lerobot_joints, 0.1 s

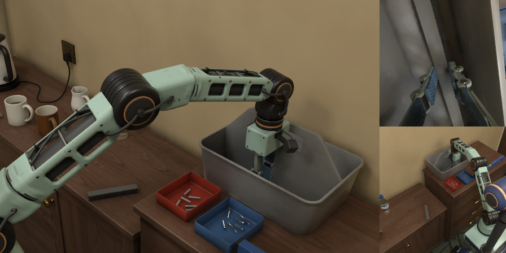R joints 23 49 8 55 -6 77 -106, 637 -210 193, 0 0 -100, -100 1 0, 23. Torso joints 332. Camera -204 -720 922, 64 58 -50, 69 -73 4
{"j1.pos": 23.0, "j2.pos": 48.6, "j3.pos": 8.3, "j4.pos": 54.8, "j5.pos": -6.4, "j6.pos": 76.6, "j7.pos": -105.6, "grip.pos": 17, "t1.pos": 331.5}

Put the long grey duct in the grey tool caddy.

{"j1.pos": 23.0, "j2.pos": 48.7, "j3.pos": 8.3, "j4.pos": 55.2, "j5.pos": -6.5, "j6.pos": 76.1, "j7.pos": -105.6, "grip.pos": 10, "t1.pos": 331.6}
